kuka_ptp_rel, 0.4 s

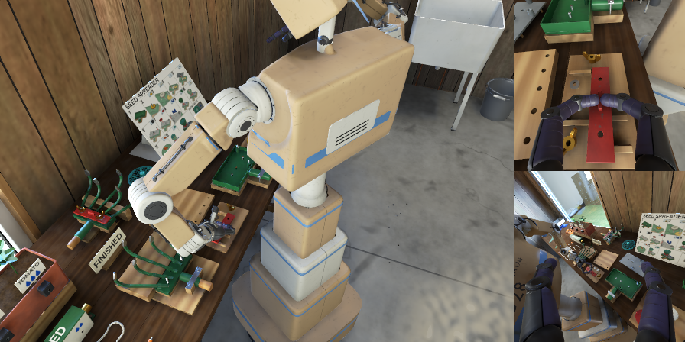R joints 66 59 -37 124 -57 29 -157, 339 -124 1351, 7 91 -40, 86 -26 -44, 126, tips 0 -74 146, 0 74 147. L joints 10 62 -108 89 34 15 123, 137 279 851, 39 -66 -64, -86 -50 -1, 1, tips 0 10 130, 0 -8 130. Torso joints 694. Base. Camera -606 691 1955, 56 -43 -71, -61 -79 -1

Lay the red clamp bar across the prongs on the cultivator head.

L: PTP_REL {A1 2.89, A2 4.25, A3 -2.73, A4 7.13, A5 -0.32, A6 -2.12, A7 -1.75}
L: GRIP(0.0)
L: SET_thumb({thumb_x 0.0, thumb_y -1.9, thumb_z -1.7})
L: SET_index({index_x 0.0, index_y 2.1, index_z -1.7})
